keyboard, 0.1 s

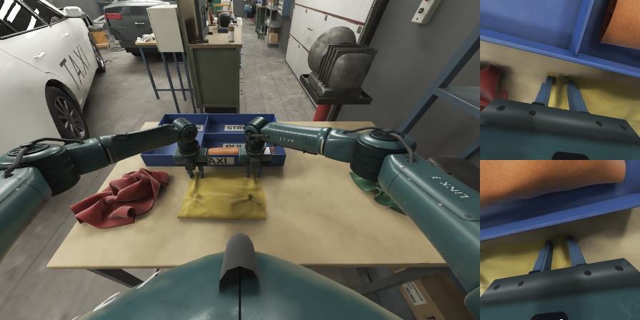R 51 512 438, 0 100 1, 100 0 1, 29. L -167 512 433, 0 100 1, 100 0 1, 30. Base. Head 0 45. Camera 526, 0 71 71, 100 0 0

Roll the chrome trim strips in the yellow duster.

R> a1 x3 L> d1 x3
